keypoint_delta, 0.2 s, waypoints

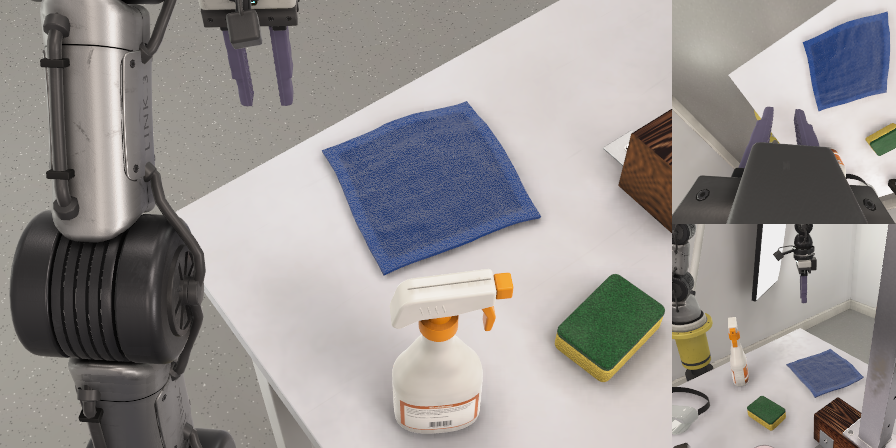R -116 686 662, -1 100 0, 100 1 -4, 26. Camera 1645, -6 81 59, 100 7 0

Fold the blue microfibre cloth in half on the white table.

R549515515503500497503500504
